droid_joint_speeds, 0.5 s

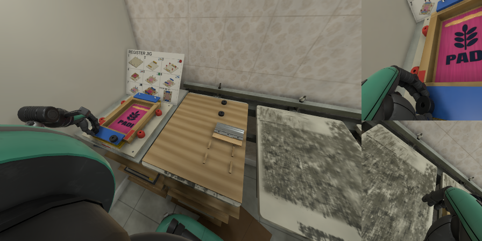R joints 10 41 18 128 43 -93 13, 439 -336 954, 3 -2 -100, 100 -2 3, 96, tips 15 -12 123, 21 106 124, 4 106 125, -13 107 122, -28 104 102. L joints -32 26 68 124 46 -79 10, 226 622 873, 0 0 -100, -76 -65 0, 23, tips 13 -27 124, 24 -64 125, 6 -65 125, -10 -40 63, -21 -40 56. Torso joints 229. Base. Head 30 38. Camera 119 71 1285, 60 38 -71, 50 -87 -5

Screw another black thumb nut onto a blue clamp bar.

[0.00, 0.00, 0.00, -0.01, 0.00, 0.00, -0.01, 0.00, 0.000, 0.000, 0.000, 0.000, 0.000, 0.000, 0.000, 0.000, 0.000, 0.000, 0.000, 0.000, 0.000, 0.000, 0.000, -0.06, 0.08, 0.11, -0.21, 0.56, 0.06, -0.78, 0.93, 0.000, 0.000, 0.000, 0.000, 0.002, -0.001, 0.000, 0.000, 0.000, 0.000, -0.002, -0.008, -0.001, -0.001, -0.004, 0.000, 0.000, 0.000, 0.000, 0.00, 0.00]
